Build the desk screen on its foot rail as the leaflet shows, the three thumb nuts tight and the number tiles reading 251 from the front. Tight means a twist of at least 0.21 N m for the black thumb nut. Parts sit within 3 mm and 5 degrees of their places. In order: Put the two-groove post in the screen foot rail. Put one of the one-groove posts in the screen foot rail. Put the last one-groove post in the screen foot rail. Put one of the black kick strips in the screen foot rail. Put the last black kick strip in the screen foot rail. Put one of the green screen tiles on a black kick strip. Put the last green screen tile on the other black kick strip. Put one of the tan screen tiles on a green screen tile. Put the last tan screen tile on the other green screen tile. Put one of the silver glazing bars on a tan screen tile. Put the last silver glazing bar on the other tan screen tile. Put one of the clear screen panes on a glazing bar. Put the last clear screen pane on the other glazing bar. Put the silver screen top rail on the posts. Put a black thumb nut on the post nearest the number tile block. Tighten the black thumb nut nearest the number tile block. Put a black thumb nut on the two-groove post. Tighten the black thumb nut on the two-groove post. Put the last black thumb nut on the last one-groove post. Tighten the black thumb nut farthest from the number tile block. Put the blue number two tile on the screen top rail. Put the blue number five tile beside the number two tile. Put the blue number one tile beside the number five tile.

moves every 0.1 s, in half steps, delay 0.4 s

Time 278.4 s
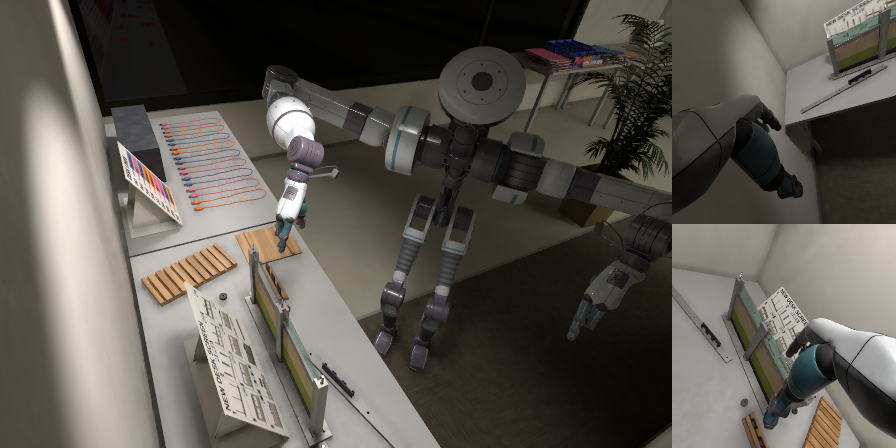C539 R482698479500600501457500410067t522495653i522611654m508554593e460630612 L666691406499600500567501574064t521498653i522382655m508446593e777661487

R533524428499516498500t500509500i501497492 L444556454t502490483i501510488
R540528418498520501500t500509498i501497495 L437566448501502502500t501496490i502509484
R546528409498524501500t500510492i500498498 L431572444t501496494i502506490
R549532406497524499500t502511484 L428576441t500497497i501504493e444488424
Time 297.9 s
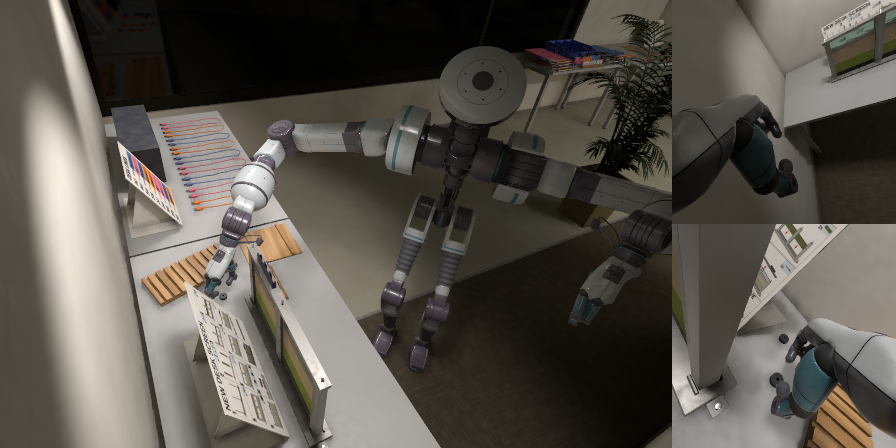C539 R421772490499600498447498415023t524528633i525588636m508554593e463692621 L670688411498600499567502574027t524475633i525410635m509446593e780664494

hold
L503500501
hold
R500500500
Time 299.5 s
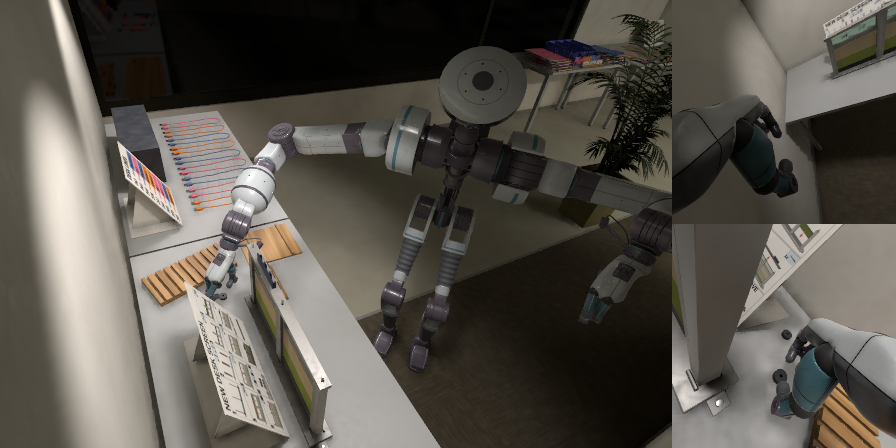C539 R420777490500600499447499415023t524528633i525588636m508554593e463695621 L672688411499600500567501574027t524475633i525410635m509446593e780664494

hold
hold
Ri499501500
hold
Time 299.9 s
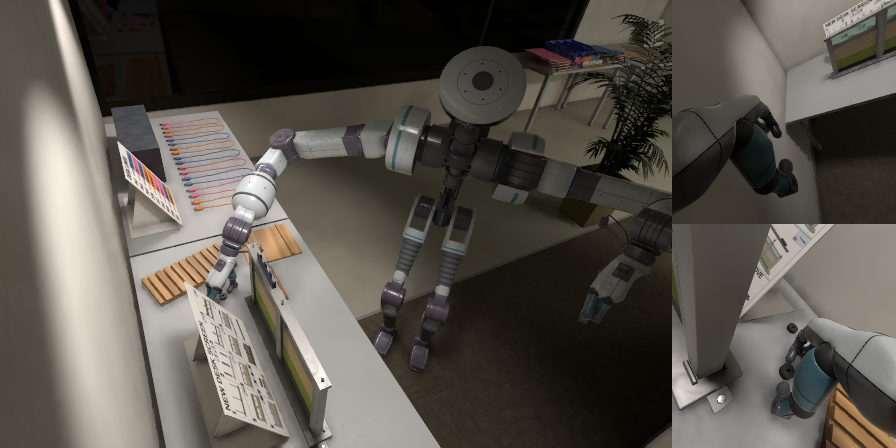C539 R420783490499600499447499415023t524528633i525588635m508554593e465701620 L672688411499600500567501574027t524475633i525410635m509446593e780663494

Rt500503500i500497500
Rt500504500i500496500
Rt500504500i500496500
Rt500503501i500496501
Ri500496501
Rt500502500i500496500
Rt500503499i500495500
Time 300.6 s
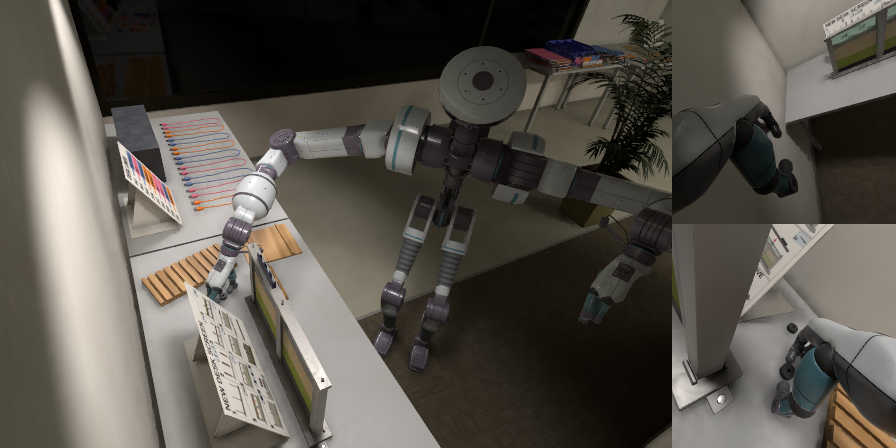C539 R420783490499600499447499415019t524531633i525585635m508554593e465701620 L672688411499600500567501574027t524475633i525410635m509446593e780664494

Rt500503499i500495500
Rt500503500
Rt500500499i500500499m500500499
Rt500502499i500498499m500500497
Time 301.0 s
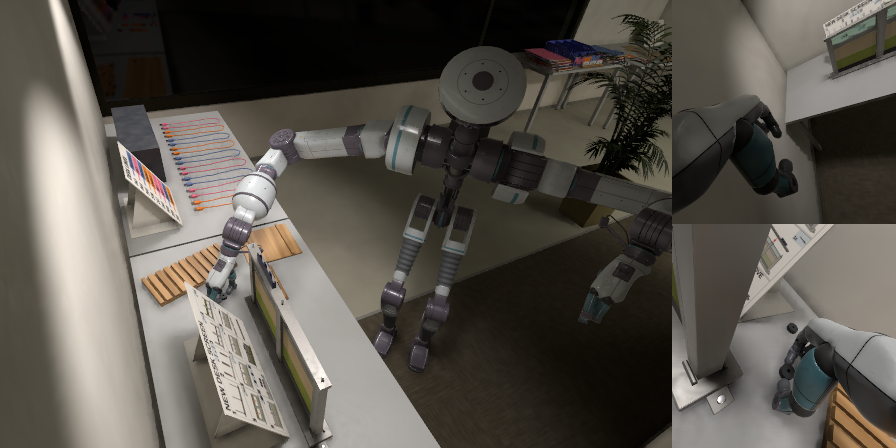C539 R420783490499600499447499415014t524534633i526581635m508554593e465701620 L672688411499600500567501574027t524475633i525410635m509446593e780664494

Rt501504498i501496498m500499496
Rm500500496
Rt501505499i501495499m500500496
Rm500500496
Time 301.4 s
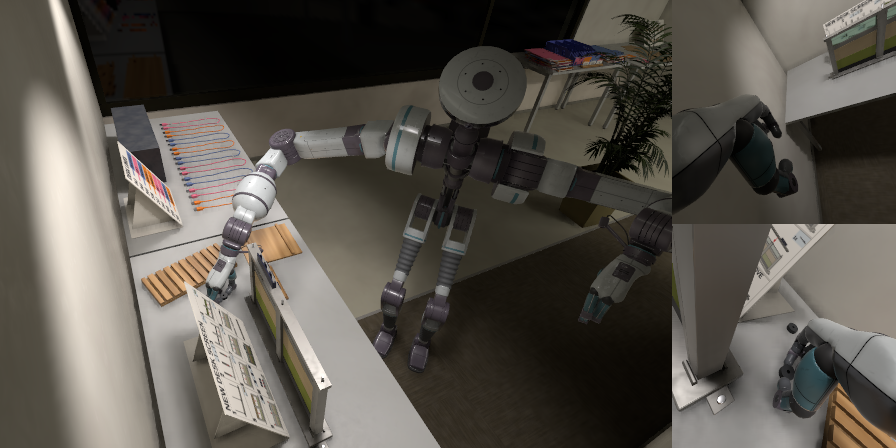C539 R420783490499600499447499415012t524534633i526579635m508554593e465701620 L672688411499600500567501574027t524475633i525410635m509446593e780664494

Rm500500496
Rm500500496
hold
Rm500500496
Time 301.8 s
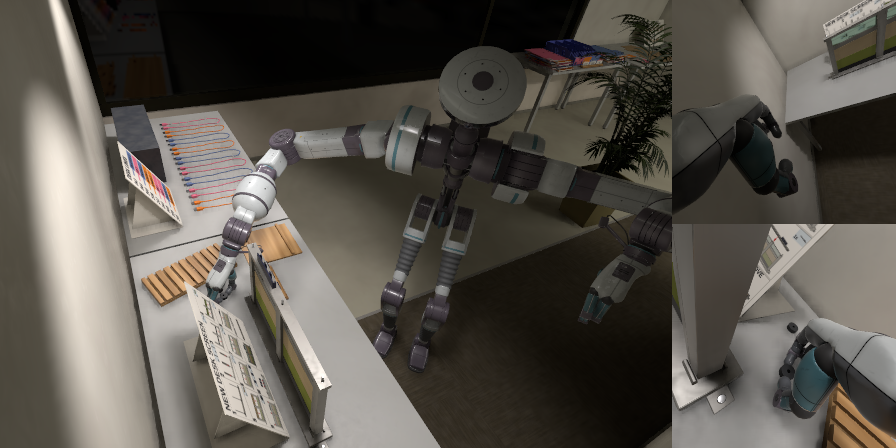C539 R420783490499600499447499415010t524536633i527578635m508554587e465701620 L672688411499600500567501574027t524475633i525410635m509446593e780664494

R500498500
R500492500
R500484500m500501498
R500478500
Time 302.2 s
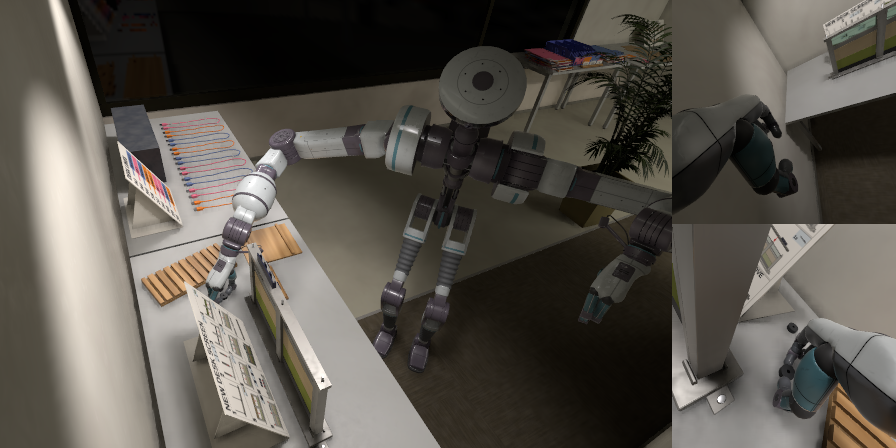C539 R420783490499600499447499415010t524536633i527577635m508554583e465701620 L672688411499600500567501574027t524475633i525410635m509446593e780664494

R500458500500502500500e492470506
R503426501500504500500e485440511
R503398501500504500500e480414508
R507388501500506500500e486420512
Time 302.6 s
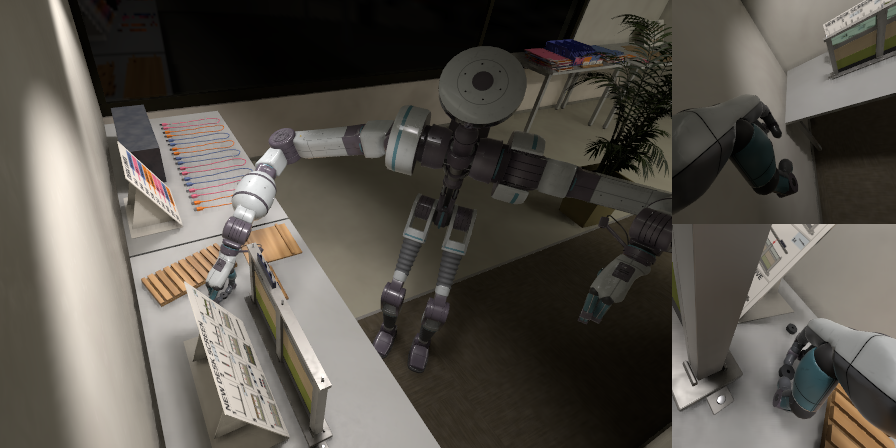C539 R420781490499600499447499415010t524536633i527578635m509555579e464699620 L672688411499600500567501574027t524475633i525410635m509446593e780664494

R512390502501508497500e497460514
R516392502501512497500
R518390501500518500500
R526392500500522500500
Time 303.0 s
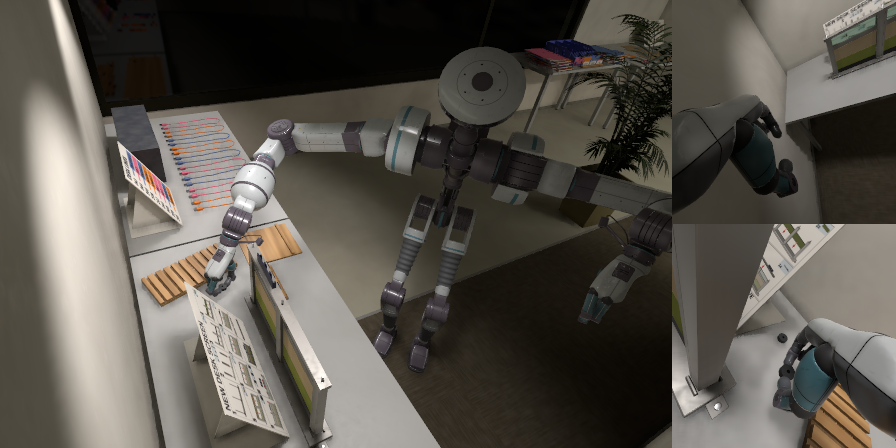C539 R420766490499600499445498417010t524536633i527578635m509555579e461685623 L672688411499600500567501574027t524475633i525410635m509446593e780664494

R532394498502524499500e497494499
R533394495502524499500e492488486
R533394495502526499500
R533394497502526499500
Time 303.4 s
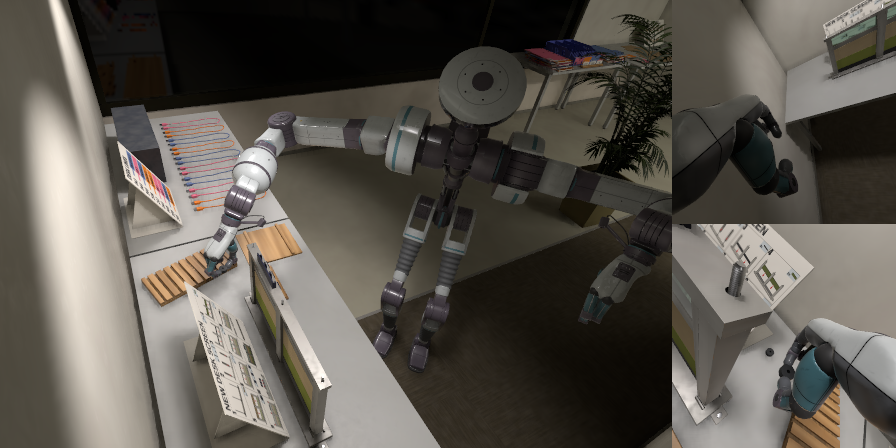C539 R425744490499600498437498422010t524536633i527578635m509555579e463685626 L672688411499600500567501574027t524475633i525410635m509446593e780664494

R538402497502528499500
R545418494502532499500
R550438494502536499500
R550456494502538499500
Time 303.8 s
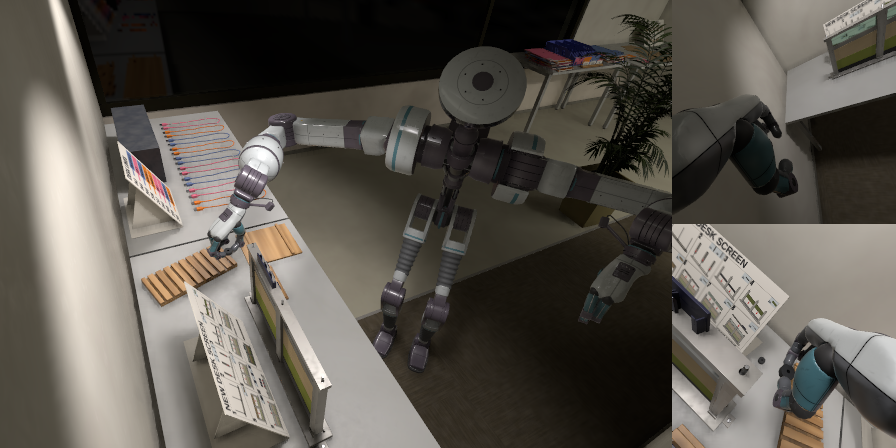C539 R431723489499600498425498434010t524536633i527578635m509555579e461681623 L672688411499600500567501574027t524475633i525410635m509446593e780664494

R550470494502538499500
R552478494499536498500
R543488495500530500500
R530498498502522499500
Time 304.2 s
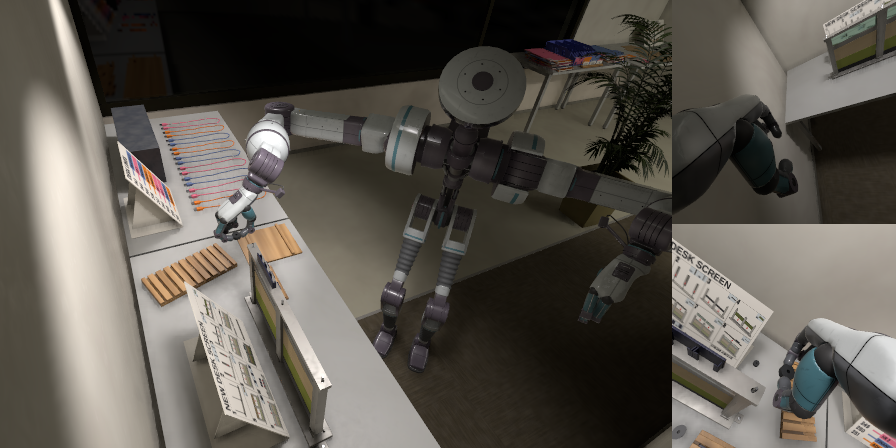C539 R440708489499600499412498453010t524536633i527578635m509555579e457663618 L672688411499600500567501574027t524475633i525410635m509446593e780664494

R515504500502512499500
R504508500501504497500
hold
hold
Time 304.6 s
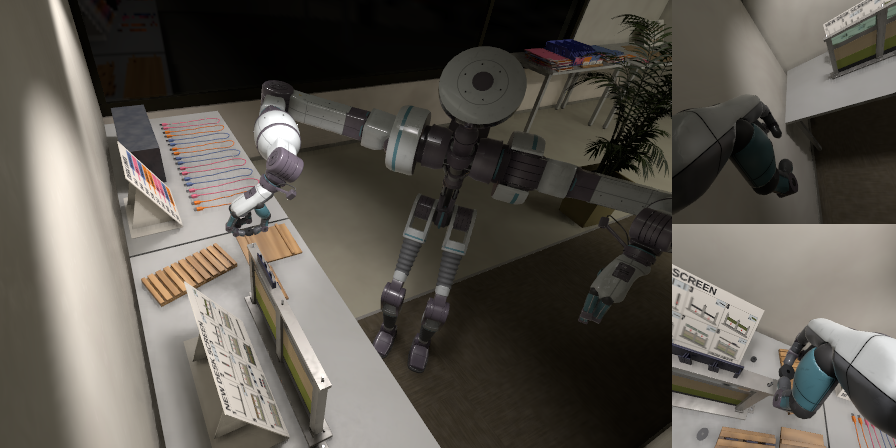C539 R449705488498600498403498475010t524536633i527578635m509555579e456644610 L672688411499600500567501574027t524475633i525410635m509446593e780664494

hold
R502500499
hold
hold
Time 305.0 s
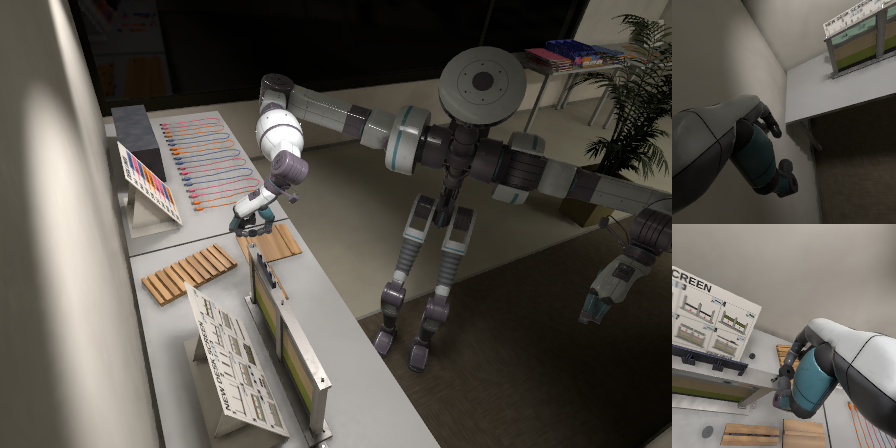C539 R451706488500600499402499478010t524536633i527578635m509555579e456642609 L672688411499600500567501574027t524475633i525410635m509446593e780664494

hold
hold
hold
R499502498
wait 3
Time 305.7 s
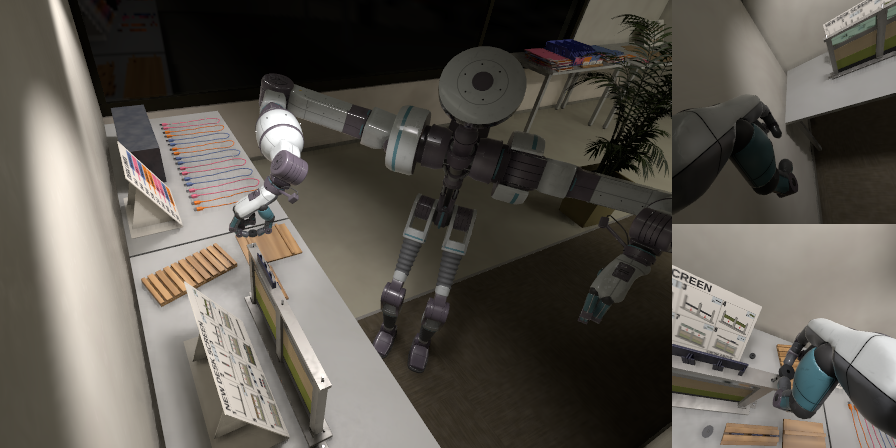C539 R451706488500600499402499478010t524536633i527578635m508555579e456642609 L672688411499600500567501574027t524475633i525410635m509446593e780664494

R499518498501500502500
R498534496503500501500e497496488
R498536496
R498524496
R500516500
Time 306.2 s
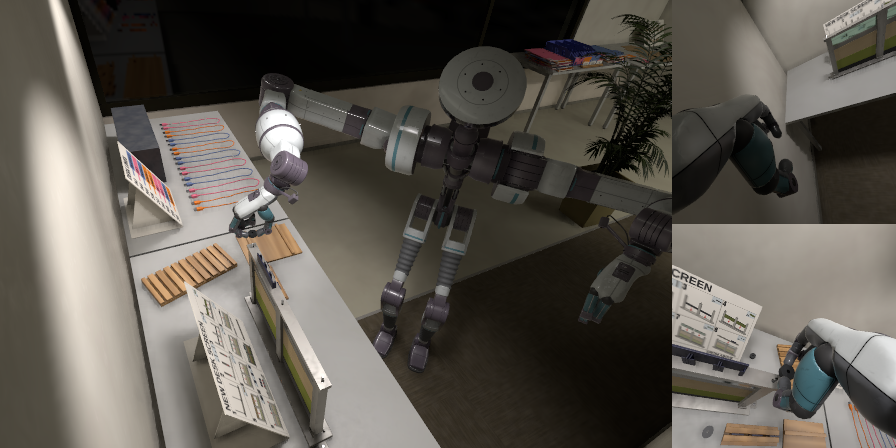C539 R451706488500600499402499478010t524536633i527578635m509555579e456641608 L672688411499600500567501574027t524475633i525410635m509446593e780664494

R501514502 L501500502
hold
hold
R499500498
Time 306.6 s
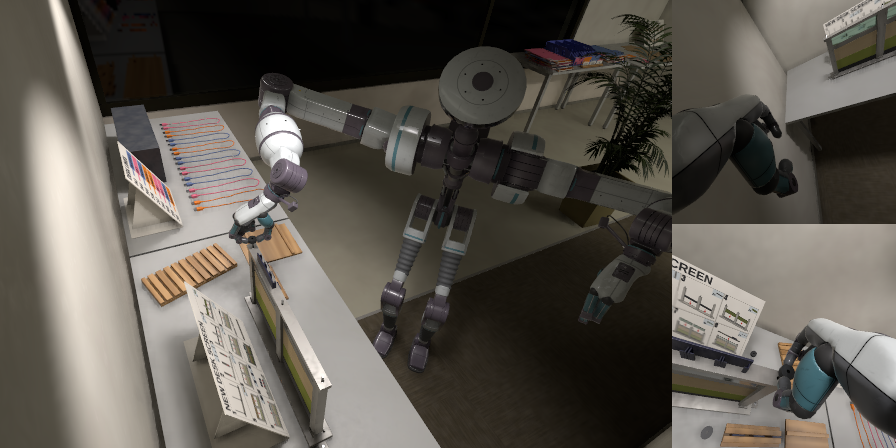C539 R450713487499600500402499478010t524536633i527578635m509555579e456641606 L672688411499600500567501574027t524475633i525410635m509446593e780664494

hold
hold
R498504501
R498508501
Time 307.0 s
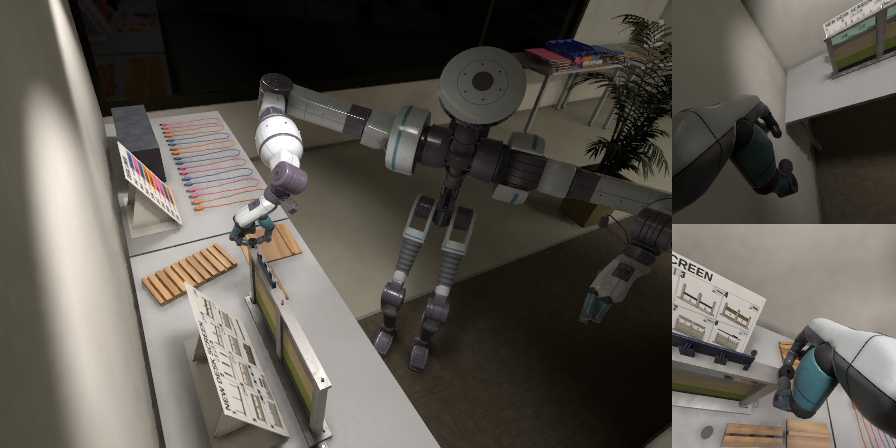C539 R450714488499600500402499478010t524536633i527578635m509555579e456641606 L672688411499600500567501574027t524475633i525410635m509446593e780664494

R500512500
R500510500
hold
R500502500
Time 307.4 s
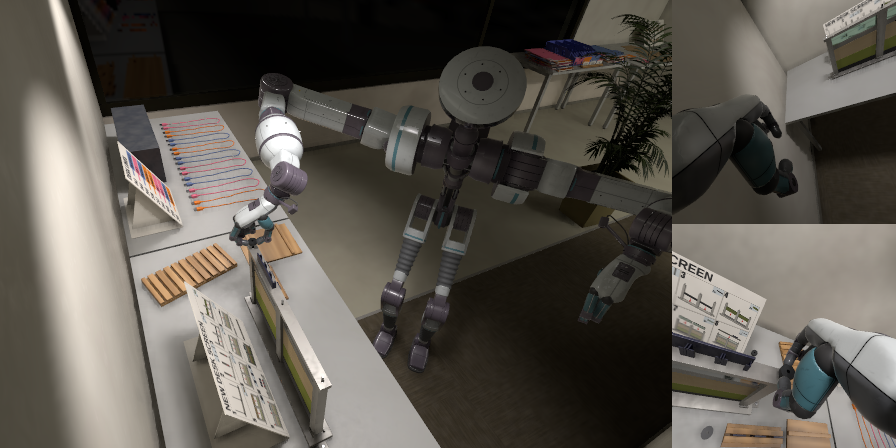C539 R450715488499600500402499478010t524536633i527577635m509555579e456641606 L672688411499600500567501574027t524475633i525410635m509446593e780664494

hold
hold
Rt500503499i500497499
Rt500501500i500499500
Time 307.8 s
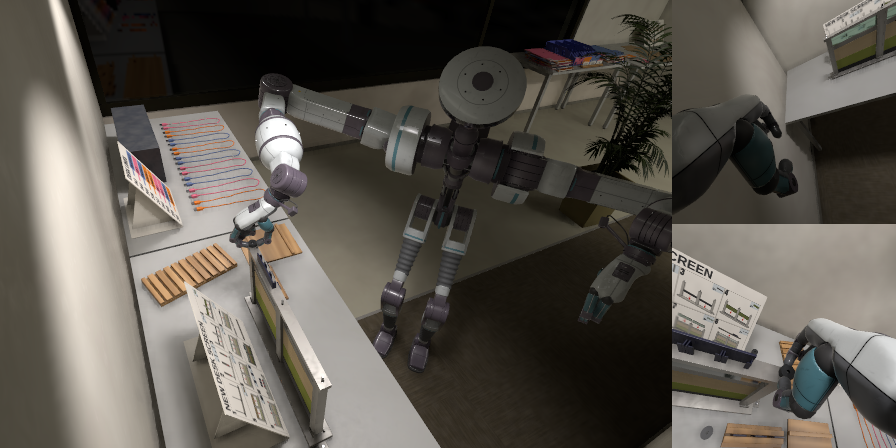C539 R450716488499600500402499478011t524535633i527577635m509555579e456642606 L672688411499600500567501574027t524475633i525410635m509446593e780664494

Rt500499500i500501500
hold
Rt500499500i500501500
Rt500498500i500501500
Rt500494501i499506500m500500501
Rm500499506
Rt500498499m500500507
Rt500502499m500500507
Ri500501500m500500507
Rm500499506
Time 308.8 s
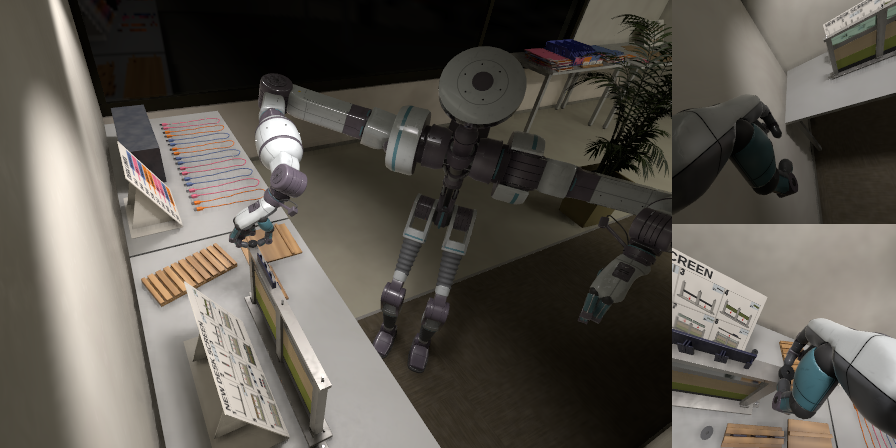C539 R450716488499600500402499478018t524530634i526582635m508555579e456641606 L672688411499600500567501574027t524475633i525410635m509446593e780664494

Rm500500505
hold
hold
R523498482
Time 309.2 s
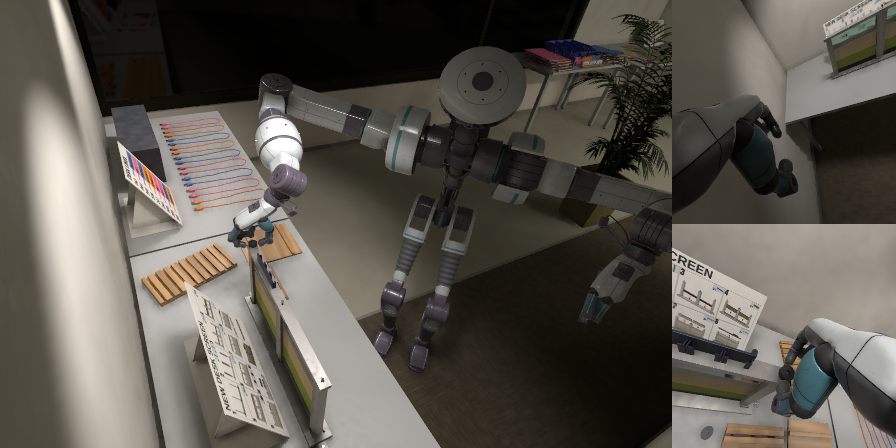C539 R450716488499600500402499478019t524531634i525585635m508554589e456641606 L672688411499600500567501574027t524475633i525410635m509446593e780664494

R540496470
R528494484498500501500
R499498513
R483500533
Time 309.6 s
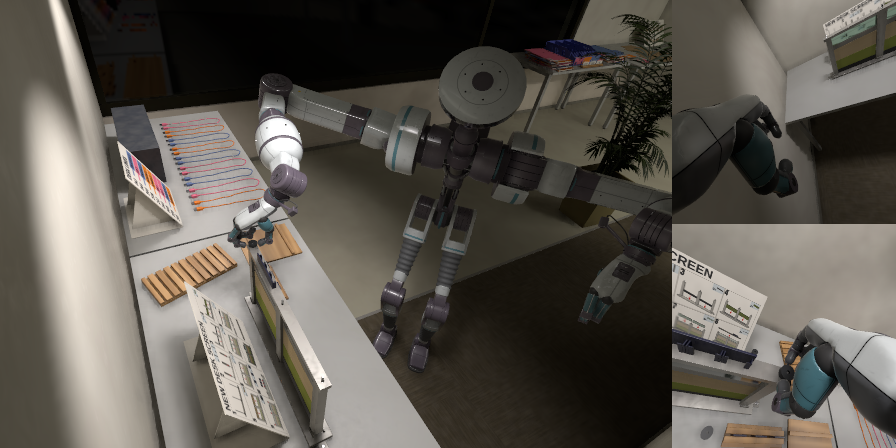C539 R450716488499600500402499478018t524531634i525585635m508555593e456640604 L672688411499600500567501574027t524475633i525410635m509446593e780664494

R484502539
R496502543
R501500539i499497499
R473500518
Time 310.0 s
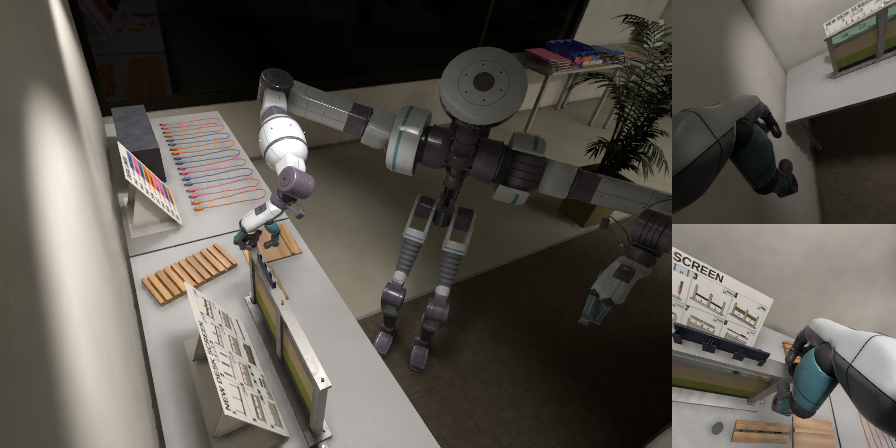C539 R454715485499600499402499478019t524531634i526586636m508555593e456639605 L672689410499600500567501574027t524475633i525410635m509446593e780664494

R443500494i500497499
R455500475i500499500e498460479
R491502469i500501500e497438462
R514500466i500501500e499432455
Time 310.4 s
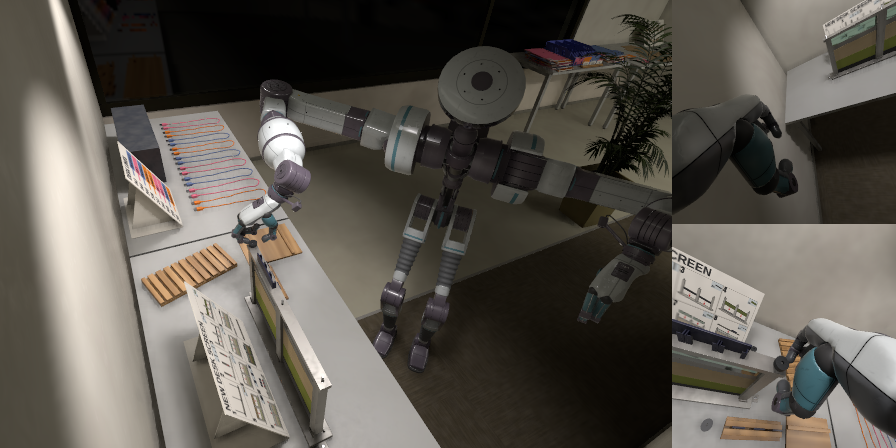C539 R453715493499600499402499478019t524531634i525586635m508555593e456653614 L672688411499600500567501574027t524475633i525410635m509446593e780664494

R512500460t506501500e499434451
R502502454t509501499e500438444
R498504453t510503498e501444445
R521504474t507505497e502462462
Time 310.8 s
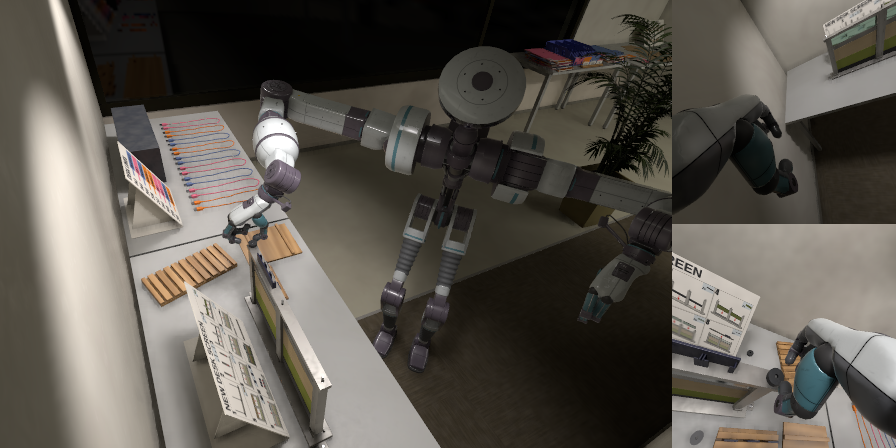C539 R446715490500600500402499478019t518531633i525585635m508555593e456644609 L672688411499600500567501574027t524475633i525410635m509446593e780664494

R551504503t502503498e501486491
R544498527t498500500e501512517
R511496537t497499501e499538535
R491498534t497499501
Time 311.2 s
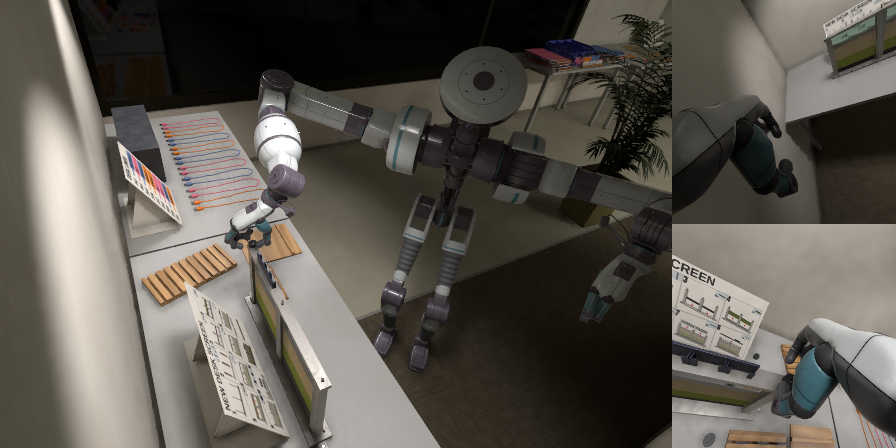C539 R448715482499600499402499478019t526531633i525585635m508555593e456634599 L672688411499600500567501574027t524475633i525410635m509446593e780664494

R486504534
R497504538i499496499
R499502539i500496499
R474500520
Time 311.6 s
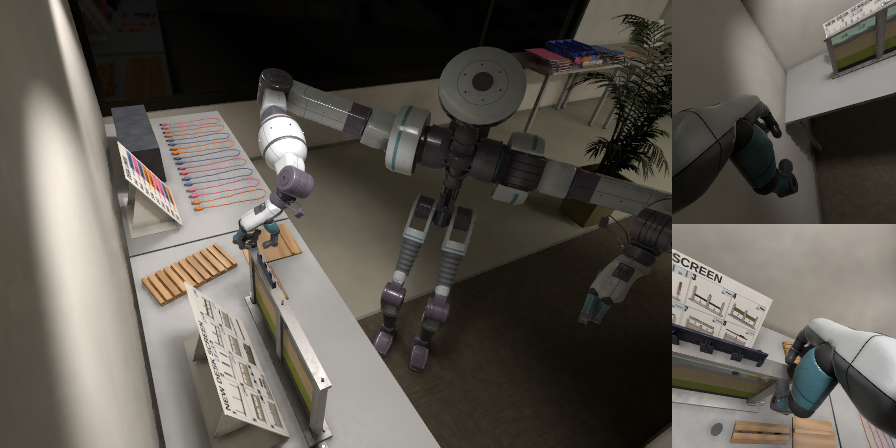C539 R454715486499600499402498478019t525532633i526588636m508555593e456640605 L672688411499600500567501574027t524475633i525410635m509446593e780664494

R445500497i500497499
R455500475i500500501
R491502467i500501501
R513500464
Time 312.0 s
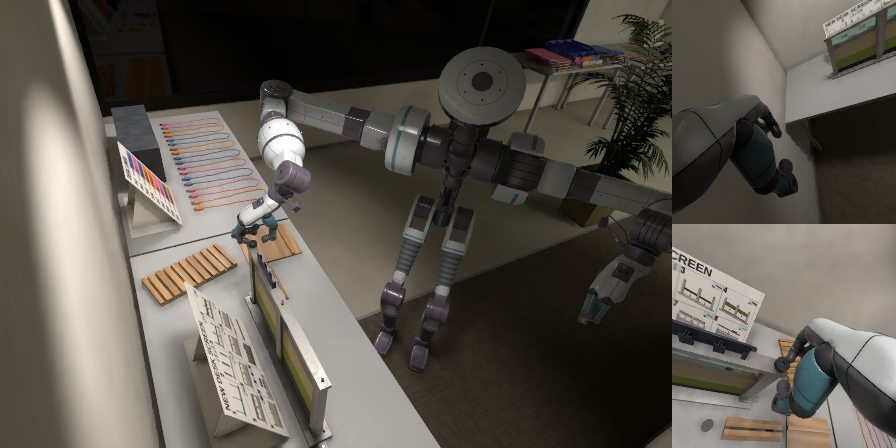C539 R452716493499600499402499478018t524531633i525585635m508555593e456653614 L672688411499600500567501574027t524475633i525410635m509446593e780664494

R512500462t507500500
R505500455
R499502451t511502499
R523506471t509504498e501464461
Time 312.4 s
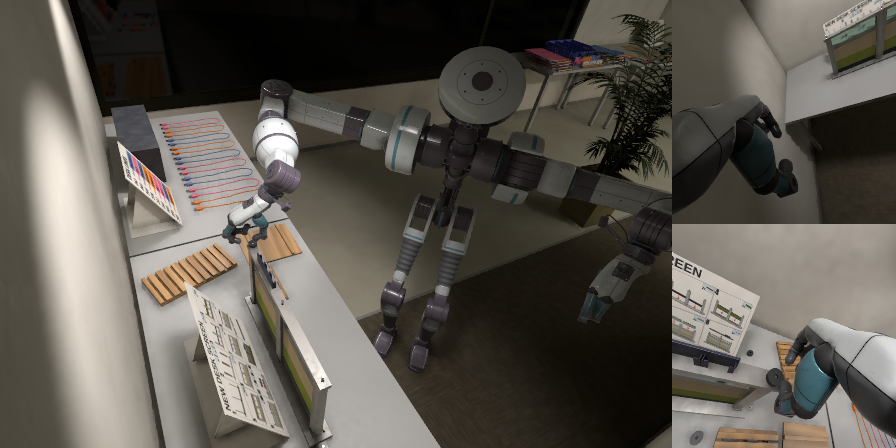C539 R446715490499600500402499478018t517531633i525585635m508555593e456644609 L672688411499600500567501574027t524475633i525410635m509446593e780664493

R550506501e501490482
R544500527t499500500
R510494535t497500500
R491500534t496499500
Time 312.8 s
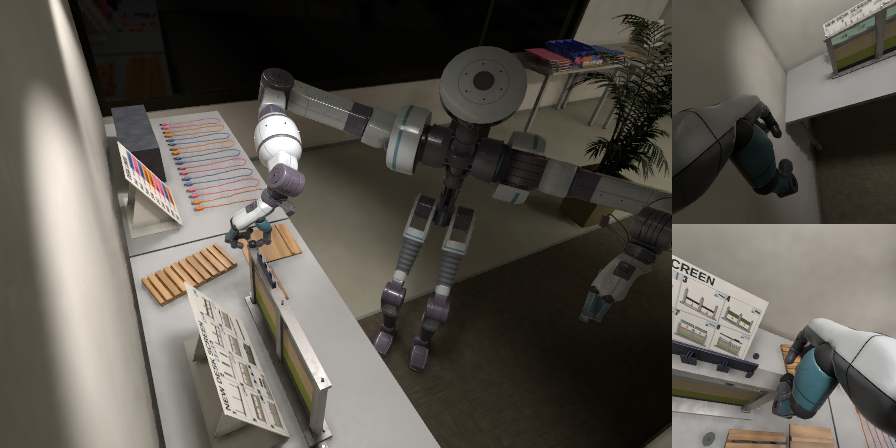C539 R448715482499600499402499478019t526530634i526585636m508555593e456633599 L673688411499600500567501574027t524475633i525410635m509446593e780664494

R489504535t498500500
R497504538i500496498
R499502539
R472500521i500496498
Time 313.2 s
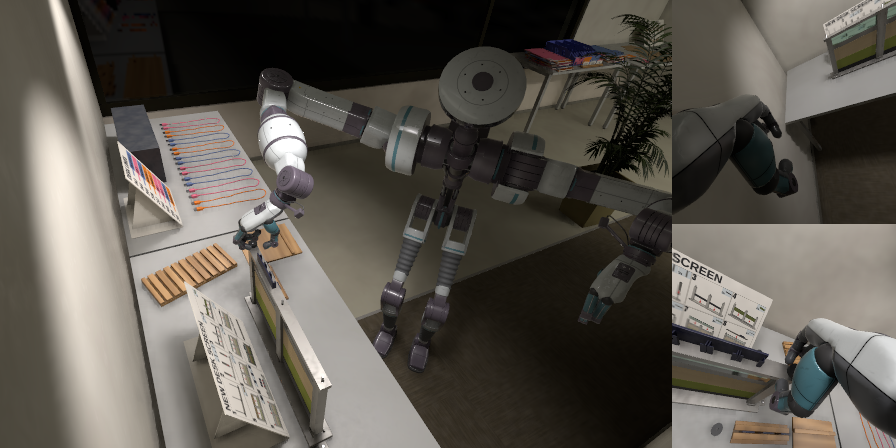C539 R454715486499600499402499478019t526532633i526588637m508555593e456639604 L672688411499600500567501574027t524475633i525410635m509446593e780664494

R445500497i500497499
R456500477i500499500
R492502466i500501501
R515500463
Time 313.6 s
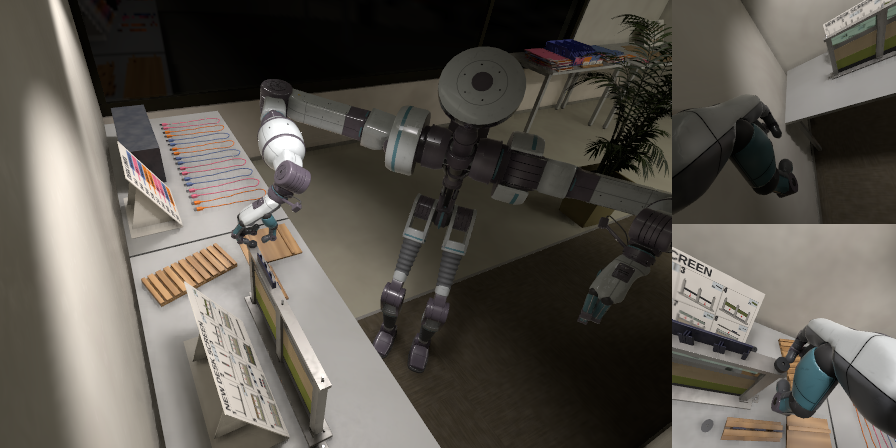C539 R452716493499600499402499478018t524531633i526585635m508555593e456653614 L672688411499600500567501574027t524475633i525410635m509446593e780664494

R513500460t506500500
R503500455
R498502453t511502498e501448445
R521506472e502464462
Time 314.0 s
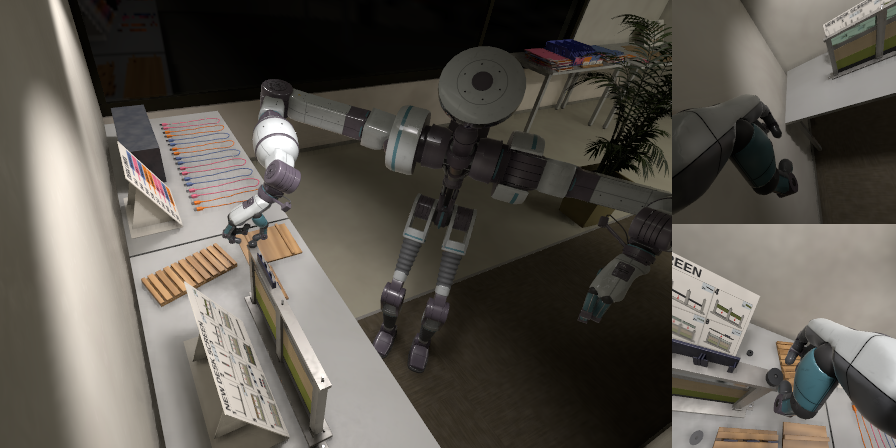C539 R446715490499600500402499478018t517531633i526584635m508555593e456643609 L672688411499600500567501574027t524475633i525410635m509446593e780664493

R550506501e501486487
R543498525t498500500e500514515
R510494535t497500501
R489500537
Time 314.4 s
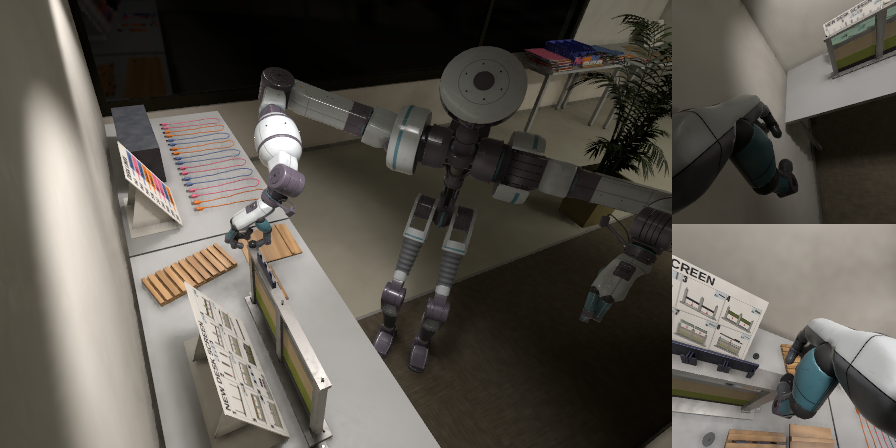C539 R448715482499600499402499478019t526531633i526585635m508555593e456633599 L673688411499600500567501574027t524475633i525410635m509446593e780664494

R489504535
R497504538t499500500
R500502537i499496499
R474500520i500496499
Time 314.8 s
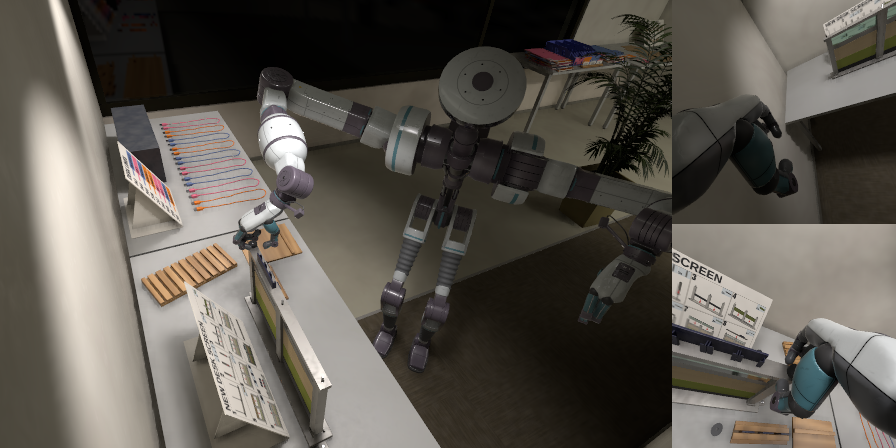C539 R454715486499600499402498478019t525531633i526588636m508555593e456638605 L672688411499600500567501574027t524475633i525410635m509446593e780664494

R445500497
R456500477i500500499
R491502467i500501500
R513498464
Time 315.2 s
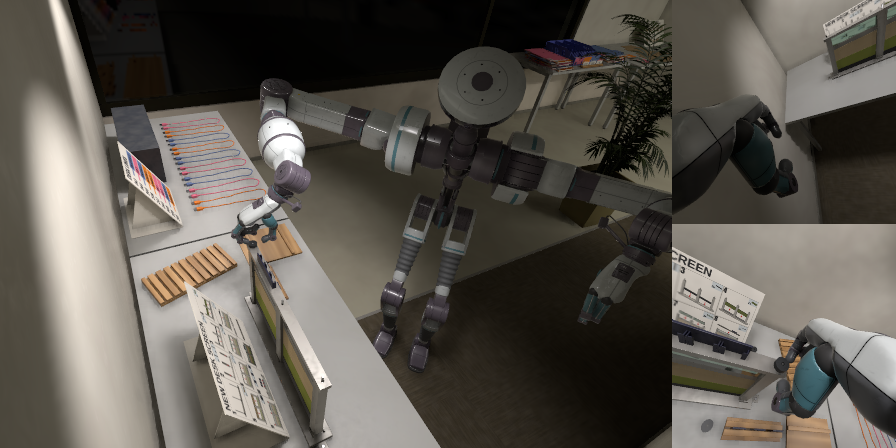C539 R452716493499600499402499478018t524531633i525585635m508555593e456652613 L672688411499600500567501574027t524475633i525410635m509446593e780664494

R513500460t506500500
R503500455
R498504453t511502498
R521506472t509504497e502466462
